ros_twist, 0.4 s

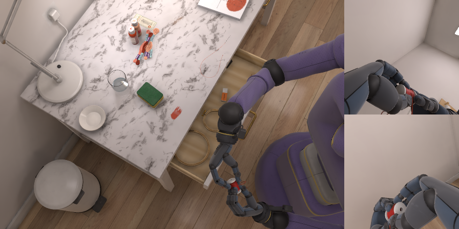R 541 -19 990, -23 89 -39, 97 19 -15, 19, tips 17 17 106, 26 52 109, 7 52 109. L 531 7 977, 24 -89 38, -84 -39 -38, 7, tips 19 -26 106, 26 -48 106, 7 -48 106. Camera 675 90 1976, -2 -34 -94, -97 25 -7

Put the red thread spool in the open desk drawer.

right_twist: {linear: {x: 0.000, y: 0.000, z: 0.000}, angular: {x: 0.00, y: 0.00, z: 0.00}}
right_gripper: {position: 0.001}
right_thumb: {thumb_x: 0.005, thumb_y: 0.058, thumb_z: -0.017}
right_index: {index_x: 0.000, index_y: -0.023, index_z: -0.018}
right_middle: {middle_x: 0.000, middle_y: -0.026, middle_z: -0.008}
left_twist: {linear: {x: 0.000, y: 0.000, z: 0.000}, angular: {x: 0.00, y: 0.00, z: 0.00}}
left_gripper: {position: 0.000}
left_thumb: {thumb_x: 0.000, thumb_y: 0.000, thumb_z: 0.000}
left_index: {index_x: 0.000, index_y: 0.000, index_z: 0.000}
left_middle: {middle_x: 0.000, middle_y: 0.000, middle_z: 0.000}
